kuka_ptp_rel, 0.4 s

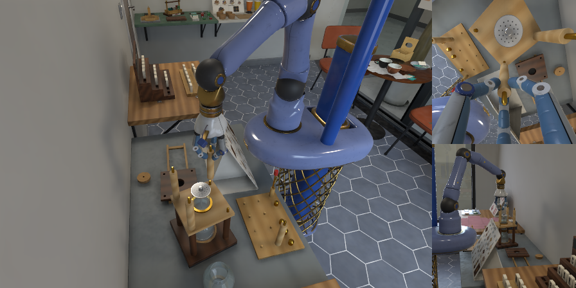R joints -57 19 -27 103 9 61 81, 417 244 316, 0 -1 -100, 58 -81 0, 16, tips 0 -15 146, 14 8 146, -14 8 146. Torso joints 586. Base. Camera 522 784 815, -17 -75 -64, -98 20 2

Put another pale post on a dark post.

PTP_REL {A1 0.13, A2 0.19, A3 0.03, A4 -0.10, A5 0.10, A6 -0.06, A7 -0.14}
GRIP(1.4)
